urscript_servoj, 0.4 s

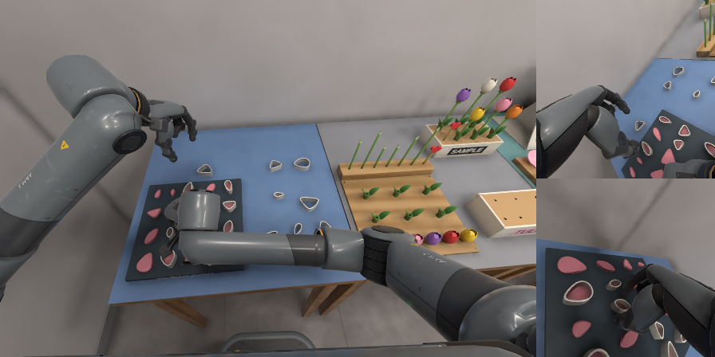R joints 41 9 -75 98 16 -68 46, 413 206 35, -1 -1 -100, 68 73 -1, 20, tips 16 21 123, 26 71 125, 6 44 75, -13 40 66. L joints 23 51 -17 134 46 -90 35, 517 182 244, 0 0 -100, -95 31 0, 34, tips 17 -12 123, 27 -81 125, 6 -43 75, -13 -40 66. Torso joints 670. Base. Head -2 52. Camera 125 -2 617, 61 -2 -79, -3 -100 0
servoj([0.7082, 0.1601, -1.3020, 1.7103, 0.2742, -1.1896, 0.7973]) # right
rq_move(202) # right
set_thumb([0.016, 0.021, 0.123]) # right
set_index([0.026, 0.071, 0.125]) # right
set_middle([0.006, 0.044, 0.075]) # right
set_ring([-0.013, 0.040, 0.066]) # right
servoj([0.4040, 0.8984, -0.2945, 2.3462, 0.8102, -1.5688, 0.6081]) # left
rq_move(164) # left
set_thumb([0.017, -0.012, 0.123]) # left
set_index([0.027, -0.081, 0.125]) # left
set_middle([0.006, -0.043, 0.075]) # left
set_ring([-0.013, -0.040, 0.066]) # left
set_torso([0.670])
set_base([0.000, 0.000, 0.0000])
set_head([-0.0298, 0.9093])

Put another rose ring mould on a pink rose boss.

servoj([0.7362, 0.1965, -1.2662, 1.8044, 0.3096, -1.2671, 0.8089]) # right
servoj([0.4060, 0.8981, -0.2957, 2.3466, 0.8099, -1.5703, 0.6095]) # left
set_thumb([0.017, -0.011, 0.123]) # left
set_index([0.026, -0.081, 0.125]) # left
set_head([-0.0327, 0.9081])
